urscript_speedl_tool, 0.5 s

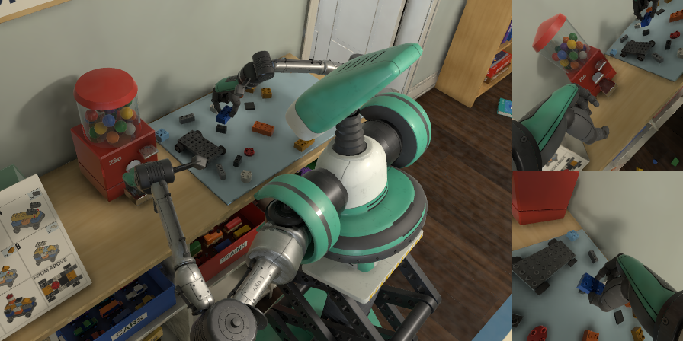R -27 1043 1241, 0 100 0, -89 0 45, 14, tips 15 26 124, 15 67 125, 6 44 65, -10 40 58, -21 41 52. L -182 961 815, 1 100 1, 44 0 -90, 29, tips 15 -17 124, 15 -77 126, 6 -44 74, -10 -40 66, -22 -39 59. Base. Camera 1140, 5 72 69, 100 -6 0

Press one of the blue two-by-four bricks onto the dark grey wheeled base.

speedl(in_tool([0.181, 0.113, 0.022, 0.00, 0.00, 0.40]), a=5) # right
rq_move(254) # right
set_thumb([0.000, 0.002, 0.000]) # right
set_index([0.000, 0.000, 0.000]) # right
set_middle([0.000, 0.002, -0.003]) # right
set_ring([-0.001, 0.002, -0.002]) # right
set_little([-0.001, 0.002, -0.002]) # right
speedl(in_tool([0.000, 0.000, 0.000, 0.00, 0.00, 0.00]), a=5) # left
rq_move(179) # left
set_thumb([0.000, 0.000, 0.000]) # left
set_index([0.000, 0.000, 0.000]) # left
set_middle([0.000, 0.000, 0.000]) # left
set_ring([0.000, 0.000, 0.000]) # left
set_little([0.000, 0.000, 0.000]) # left
set_base([0.000, 0.000, 0.000])
